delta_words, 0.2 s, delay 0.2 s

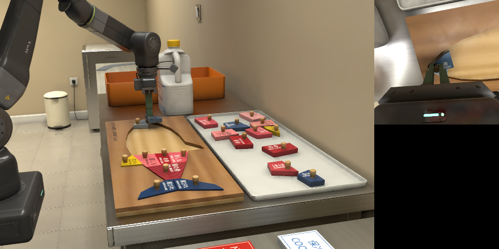R -133 357 1301, 0 100 0, 16 0 -99, 12. Base. Camera 417, -1 30 95, 100 2 0

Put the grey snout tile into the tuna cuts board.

R right 1 down 8 near 1 close 12
